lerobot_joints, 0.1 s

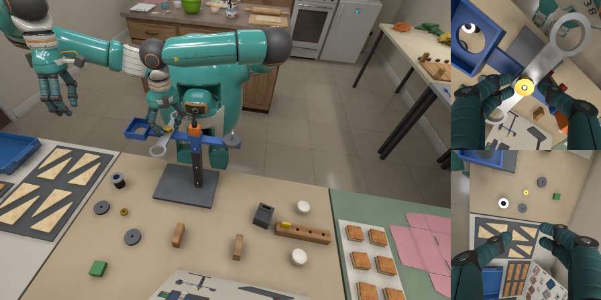R joints 113 101 -66 115 116 -104 44, 341 -345 429, 22 0 -98, 98 1 22, 38, tips 0 -28 145, 12 27 147, -12 27 147. L joints 127 27 -80 95 121 -84 25, 311 -98 323, 0 0 -100, -38 92 0, 33, tips 0 26 145, 12 -25 146, -12 -24 147. Torso joints 486. Base. Camera 870 26 805, -68 8 -73, 7 100 4
{"right_j1.pos": 113.1, "right_j2.pos": 101.0, "right_j3.pos": -65.7, "right_j4.pos": 115.1, "right_j5.pos": 116.4, "right_j6.pos": -104.2, "right_j7.pos": 44.2, "right_grip.pos": 30, "right_thumb_x.pos": 0.0, "right_thumb_y.pos": -28.4, "right_thumb_z.pos": 145.1, "right_index_x.pos": 11.5, "right_index_y.pos": 27.1, "right_index_z.pos": 146.9, "right_middle_x.pos": -11.5, "right_middle_y.pos": 26.8, "right_middle_z.pos": 146.5, "left_j1.pos": 127.2, "left_j2.pos": 27.3, "left_j3.pos": -80.3, "left_j4.pos": 95.1, "left_j5.pos": 120.7, "left_j6.pos": -83.6, "left_j7.pos": 25.3, "left_grip.pos": 26, "left_thumb_x.pos": 0.0, "left_thumb_y.pos": 25.6, "left_thumb_z.pos": 145.4, "left_index_x.pos": 11.5, "left_index_y.pos": -24.8, "left_index_z.pos": 146.5, "left_middle_x.pos": -11.5, "left_middle_y.pos": -24.4, "left_middle_z.pos": 146.8, "t1.pos": 485.7, "forward.pos": 0.0, "left.pos": 0.0, "turn_left.pos": 0.0}

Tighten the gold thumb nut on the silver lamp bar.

{"right_j1.pos": 113.1, "right_j2.pos": 100.9, "right_j3.pos": -65.8, "right_j4.pos": 115.1, "right_j5.pos": 116.4, "right_j6.pos": -104.2, "right_j7.pos": 44.2, "right_grip.pos": 31, "right_thumb_x.pos": 0.0, "right_thumb_y.pos": -28.3, "right_thumb_z.pos": 145.7, "right_index_x.pos": 11.5, "right_index_y.pos": 27.0, "right_index_z.pos": 146.8, "right_middle_x.pos": -11.5, "right_middle_y.pos": 27.1, "right_middle_z.pos": 146.5, "left_j1.pos": 131.2, "left_j2.pos": 27.6, "left_j3.pos": -85.3, "left_j4.pos": 95.0, "left_j5.pos": 124.6, "left_j6.pos": -79.8, "left_j7.pos": 52.9, "left_grip.pos": 26, "left_thumb_x.pos": 0.0, "left_thumb_y.pos": 26.0, "left_thumb_z.pos": 145.3, "left_index_x.pos": 11.5, "left_index_y.pos": -24.9, "left_index_z.pos": 146.4, "left_middle_x.pos": -11.5, "left_middle_y.pos": -24.3, "left_middle_z.pos": 146.8, "t1.pos": 485.9, "forward.pos": 0.1, "left.pos": 0.1, "turn_left.pos": 0.0}
